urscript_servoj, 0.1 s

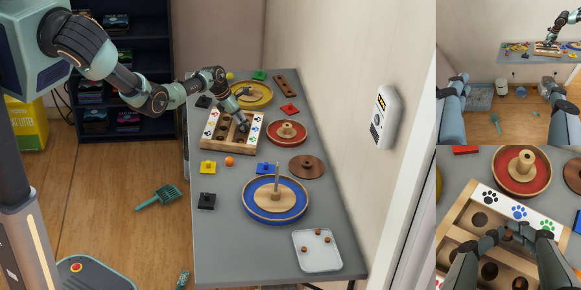R joints 31 4 50 -21 -64 132, 636 -367 49, 29 -39 -88, -63 -77 13, 6, tips 0 -13 146, 12 6 146, -12 14 148. L joints -8 44 85 119 -52 -4, 516 335 197, 61 -72 -34, -78 -62 -8, 126, tips 0 75 145, 12 -74 147, -12 -74 147. Torso joints 883. Base. Camera -709 -1155 1213, 65 43 -63, 56 -83 0
servoj([0.5376, 0.0732, 0.8783, -0.3624, -1.1192, 2.3034]) # right
rq_move(242) # right
set_thumb([0.000, -0.013, 0.146]) # right
set_index([0.012, 0.006, 0.146]) # right
set_middle([-0.012, 0.014, 0.148]) # right
servoj([-0.1361, 0.7754, 1.4793, 2.0755, -0.9081, -0.0755]) # left
rq_move(0) # left
set_thumb([0.000, 0.075, 0.145]) # left
set_index([0.012, -0.074, 0.147]) # left
set_middle([-0.012, -0.074, 0.147]) # left
set_torso([0.883])
set_base([0.000, 0.000, 0.0000])

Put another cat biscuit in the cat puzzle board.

rq_move(230) # right
set_thumb([0.000, -0.016, 0.146]) # right
set_index([0.012, 0.010, 0.146]) # right
set_middle([-0.012, 0.018, 0.148]) # right
set_base([0.000, 0.000, 0.0001])
